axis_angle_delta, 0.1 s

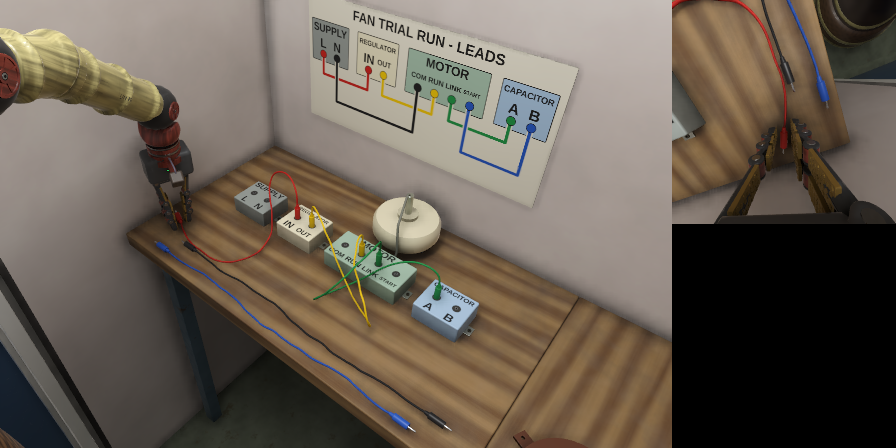R 621 433 843, 1 7 -100, -98 22 0, 22. Base. Camera 264 -442 1597, 52 54 -66, 73 -69 1

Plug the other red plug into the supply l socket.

position: 0.0 0.1 -0.4; rotation: -0.45 -0.57 -0.68 0.1
